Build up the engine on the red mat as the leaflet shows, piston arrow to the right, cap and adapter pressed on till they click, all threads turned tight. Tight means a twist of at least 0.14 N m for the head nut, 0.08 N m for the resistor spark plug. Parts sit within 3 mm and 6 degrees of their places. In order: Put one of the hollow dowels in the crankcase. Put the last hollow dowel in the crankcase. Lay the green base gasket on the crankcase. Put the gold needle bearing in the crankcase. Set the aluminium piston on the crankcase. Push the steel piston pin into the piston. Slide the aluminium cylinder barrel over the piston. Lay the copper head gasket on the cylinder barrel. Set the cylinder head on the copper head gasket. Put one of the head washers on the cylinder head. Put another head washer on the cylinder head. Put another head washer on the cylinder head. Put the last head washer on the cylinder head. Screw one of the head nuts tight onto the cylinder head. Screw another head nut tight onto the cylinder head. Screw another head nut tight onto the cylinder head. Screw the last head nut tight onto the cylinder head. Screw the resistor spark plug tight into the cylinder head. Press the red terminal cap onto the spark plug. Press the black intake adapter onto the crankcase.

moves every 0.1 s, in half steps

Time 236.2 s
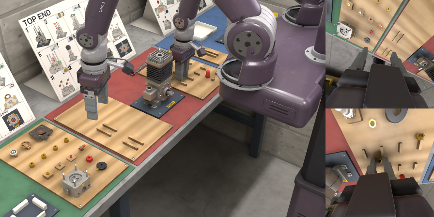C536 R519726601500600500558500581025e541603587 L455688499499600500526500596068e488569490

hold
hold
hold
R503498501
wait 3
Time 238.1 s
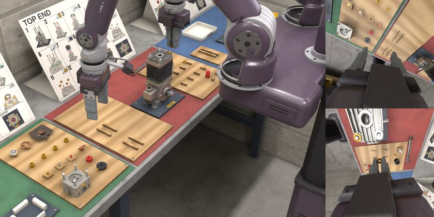C536 R509685589500600500409500542012e547571572 L455688499500600500526500596068e488569490

R469444461500392500500
R467454457500394500500
R462466453499394498500
R457476446499392498500
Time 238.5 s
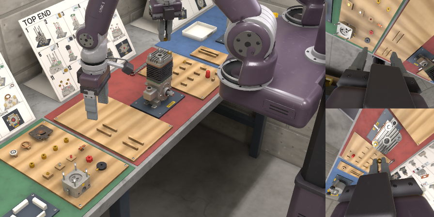C536 R501675579501600500407501464012e546566566 L455688499499600500526500596068e488569490

R454486441498392501500
R454494441499398503500
R463508452498418501500
R476518468498444501500
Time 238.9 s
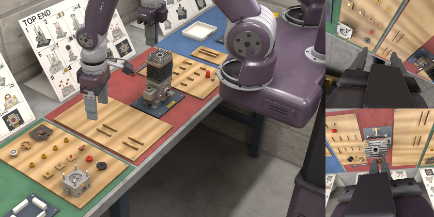C536 R491674567501600500455501410012e542569559 L455688499499600500526500596068e488569490

R491522485499470503500
R500522496
R504514500
hold
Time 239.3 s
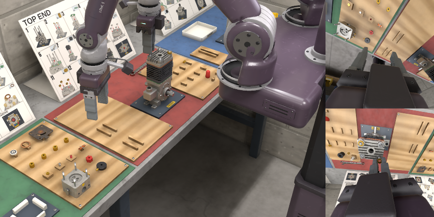C536 R489678565500600500468500405012e539572558 L455688499499600500526500596068e488569490

hold
R503504501
R501510502
R502512503
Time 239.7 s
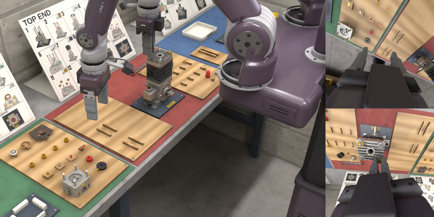C536 R489680565500600500468500405012e539573558 L455688499499600500526500596068e488569490

R504508502500508500500
R504504502500546500500
R504502502500588500500
R505502504498610501500
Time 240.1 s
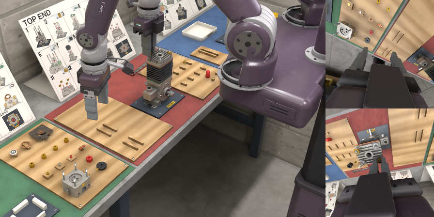C536 R489681566500600500430500428012e538574558 L455688499499600500526500596068e488569490

R507502503498614501500
R507502503500612500500
R506502501500612500500
R507500500500614500500
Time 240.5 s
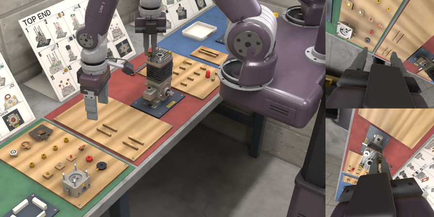C536 R490681566500600500400500504012e539574559 L455688499499600500526500596068e488569490

R507500500499614498500
R506500499499612498500
R506500499500612500500
R505500497500612500500
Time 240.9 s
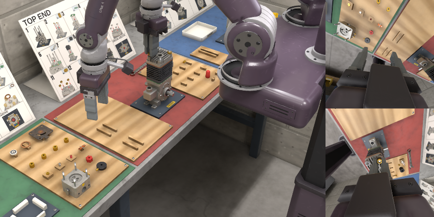C536 R491681566500600500437500578012e539573559 L455688499499600500526500596068e488569490

R505500497500612500500
R502500496498612501500
R502500496498612501500
R502500496498612501500
